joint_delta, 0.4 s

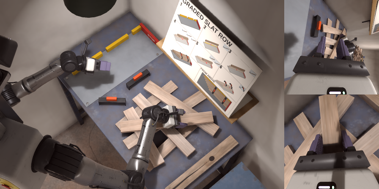R joints 7 30 -9 87 -20 -74 -103, 501 -517 62, 37 -70 -61, -88 -47 0, 53. L joints 33 3 -44 88 43 -49 -145, 565 -120 216, 43 -78 -45, -36 -61 71, 34. Torso joints 505. Camera -183 -640 1800, 38 18 -91, 36 -93 -3

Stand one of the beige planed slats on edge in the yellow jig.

R502508509573535467477489
